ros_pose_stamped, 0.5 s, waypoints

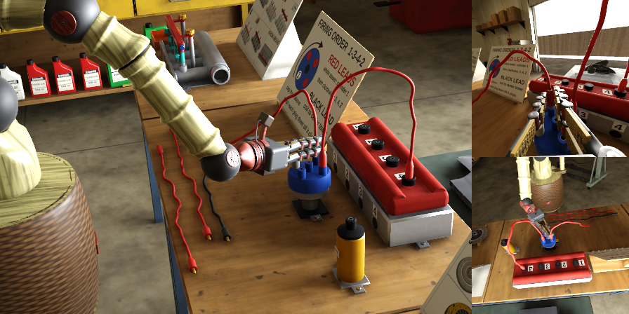R 716 -20 162, 86 45 -23, 46 -89 0, 16. Camera 213 -1482 951, 19 86 -47, 97 -25 -6
pose: {position: {x: 0.7162, y: -0.0199, z: 0.1622}, orientation: {x: -0.761, y: -0.185, z: -0.603, w: 0.150}}
gripper: {position: 0.0155}

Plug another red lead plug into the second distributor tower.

pose: {position: {x: 0.7162, y: -0.0198, z: 0.1502}, orientation: {x: -0.763, y: -0.184, z: -0.602, w: 0.150}}
gripper: {position: 0.0004}
